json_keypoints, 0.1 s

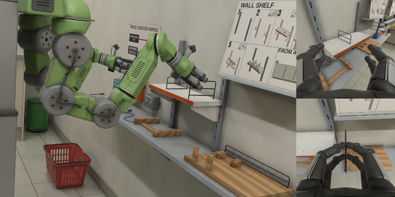R 588 -271 327, 83 -7 -55, -9 -100 -1, 0, tips 19 -7 146, 18 8 146, -18 8 146, -18 -8 146. L 574 198 310, 65 -75 -16, -76 -65 0, 110, tips 18 63 147, 18 -62 147, -18 -63 147, -18 63 147. Base. Camera -355 -1300 523, 55 81 -20, 83 -54 11
{"right": {"points": [488.2, -262.2, 392.9, 589.0, -261.3, 327.1, 587.1, -281.2, 327.0], "thumb": [18.8, -7.2, 146.4], "index": [18.4, 7.9, 146.3], "middle": [-18.4, 8.1, 146.2], "ring": [-18.4, -7.6, 146.2]}, "left": {"points": [496.4, 287.3, 328.6, 524.9, 155.3, 309.6, 623.0, 240.2, 309.4], "thumb": [18.3, 63.2, 146.7], "index": [18.4, -62.5, 146.8], "middle": [-18.4, -62.7, 147.0], "ring": [-18.4, 63.3, 146.9]}, "base": [0.0, 0.0, 0.000]}

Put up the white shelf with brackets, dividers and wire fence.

{"right": {"points": [511.6, -214.8, 401.4, 612.4, -212.3, 335.5, 610.7, -232.2, 335.1], "thumb": [18.7, -1.8, 143.9], "index": [18.4, -0.6, 142.9], "middle": [-18.4, 1.1, 143.2], "ring": [-18.4, -0.7, 143.2]}, "left": {"points": [496.8, 287.5, 328.5, 525.0, 155.3, 309.6, 623.3, 240.1, 309.5], "thumb": [18.3, 63.4, 146.7], "index": [18.4, -62.8, 146.7], "middle": [-18.4, -63.0, 147.0], "ring": [-18.4, 63.5, 146.9]}, "base": [-0.1, 0.1, 0.000]}
